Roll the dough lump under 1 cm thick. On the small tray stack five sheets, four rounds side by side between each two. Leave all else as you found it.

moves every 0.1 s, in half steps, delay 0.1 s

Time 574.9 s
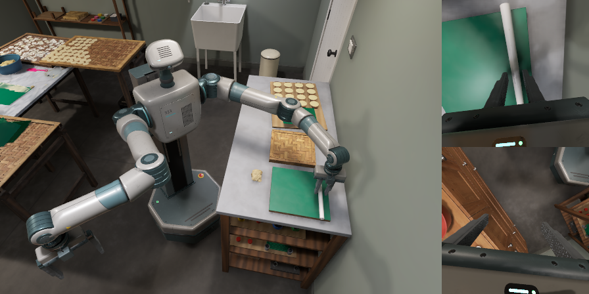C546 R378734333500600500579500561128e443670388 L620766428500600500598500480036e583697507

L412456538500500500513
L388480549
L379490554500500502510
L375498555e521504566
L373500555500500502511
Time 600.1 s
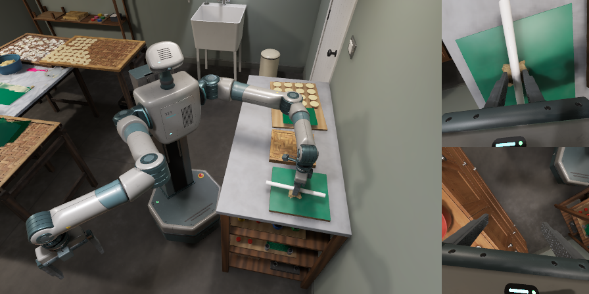C546 R378734334500600500579500561128e442670388 L589768430500600500532500595035e587699516

hold
hold
hold
hold
hold
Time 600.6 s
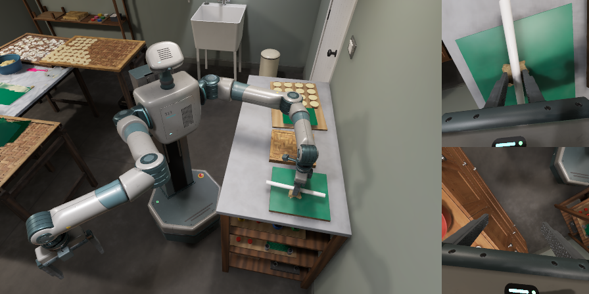C546 R378734334500600500579500561128e442670388 L589768430500600500532500595035e587699516

hold
hold
L499484504
L498466502500498502510
L496446499493494509500
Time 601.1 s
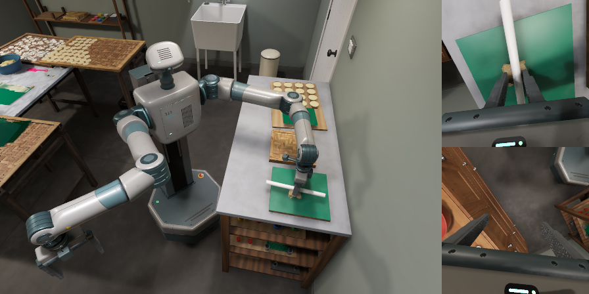C546 R378734334500600500579500561128e442670388 L589767431500600500532500595036e587699516

L494436497483490518526
L491446495471482532500
L487462492461476547522e519528565
L486476488456470556500e519544583
L486478486451468560521
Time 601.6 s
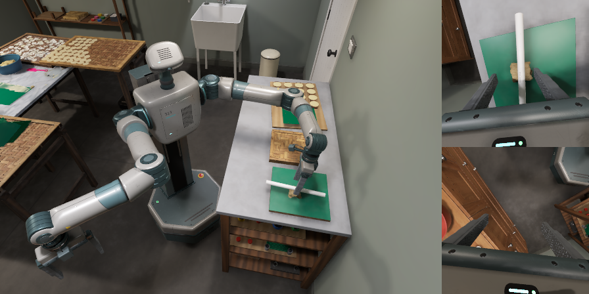C546 R378734334500600500579500561128e442670388 L588757429481597483519520596088e589698523

L486480484449468560500
L488480484449468560519
L490482484451466560500
L492484483457464559500
L494490483472456559500
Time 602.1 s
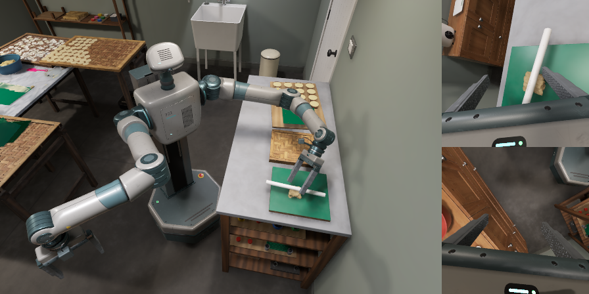C546 R378734334500600500579500561128e442671388 L585753425452566442477554581128e592715546

L497496481487450561500
L497502481498446560500
L497506481504446561500e491528535
L497510479506446561500
L499512480505446563500
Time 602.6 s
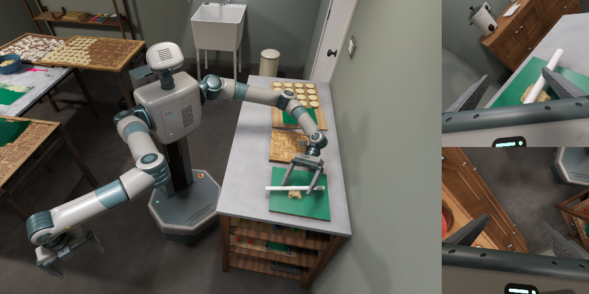C546 R378734334500600500579500561128e442671388 L585754421454544423433539563128e590722554

L499516482506446561500
L500518484506448559500
L500530488504460545500
L497544490502474529500
L497554494
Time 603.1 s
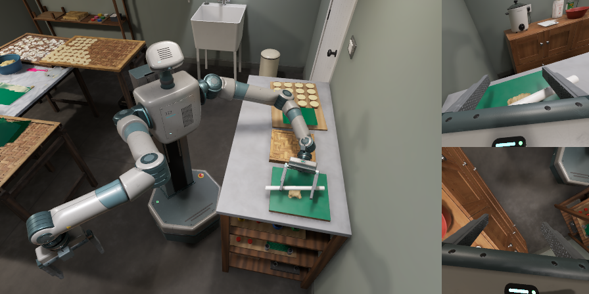C546 R378734334500600500579500561128e442670388 L585758418468532411406504535128e589726561

L499554496
L498548500500498502500
L499540504
L502532516
L506524527
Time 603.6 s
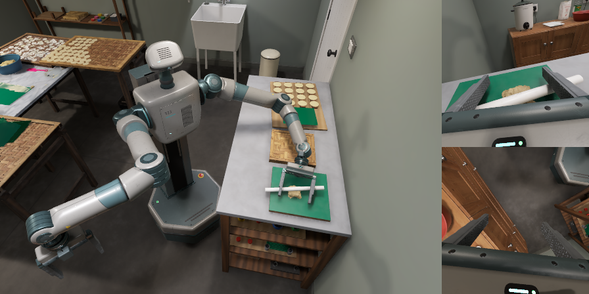C546 R378734334500600500579500561128e442670388 L585766417470531410405500531128e587732560

L511518536
L511512538
L510512532
hold
hold
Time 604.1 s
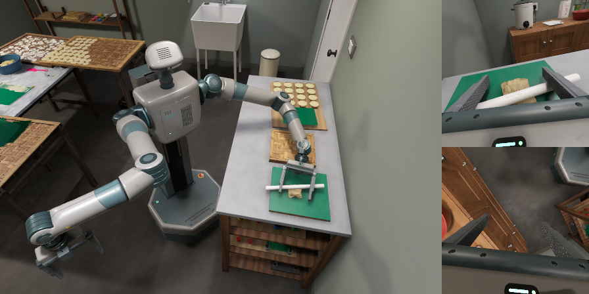C546 R378734334500600500579500561128e442670388 L587767423470531410405499531128e586732565

hold
hold
hold
hold
L499494504
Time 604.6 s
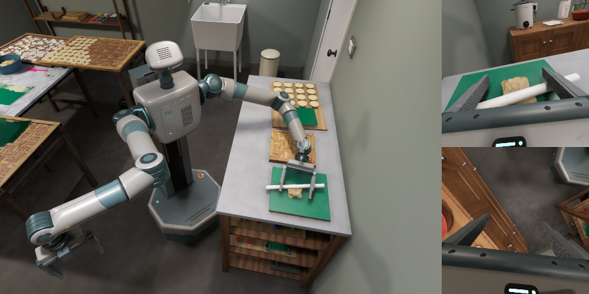C546 R378734334500600500579500561128e442670388 L587767423470531410405499531128e586732565

L499476504e506482501
L499460504
L498450502
L496460501
hold
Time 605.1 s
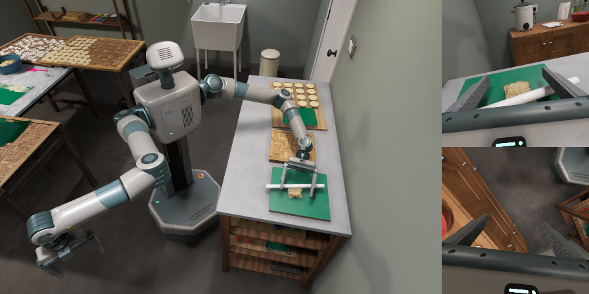C546 R378734334500600500579500561128e442670388 L587761423470531410405499531128e588728567

L498490502
hold
hold
hold
hold
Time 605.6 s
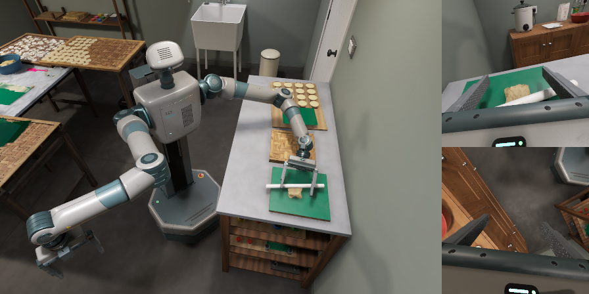C546 R378734334500600500579500561128e442670388 L587760423470531410405500531128e588727567

hold
hold
hold
hold
hold
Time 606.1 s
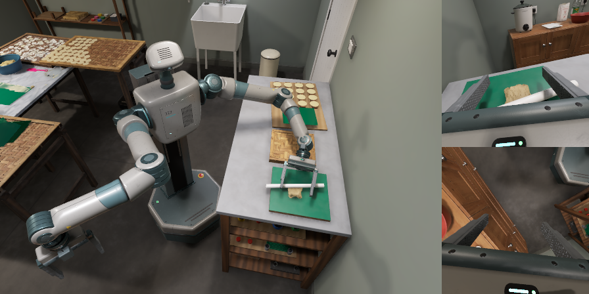C546 R378734334500600500579500561128e442670388 L587760423470531410405500531128e588727567

hold
hold
hold
hold
hold
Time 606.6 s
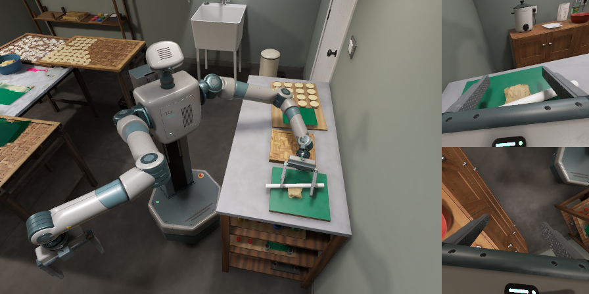C546 R378734334500600500579500561128e442670388 L587760423470531410405500531128e588727567

hold
hold
hold
hold
hold
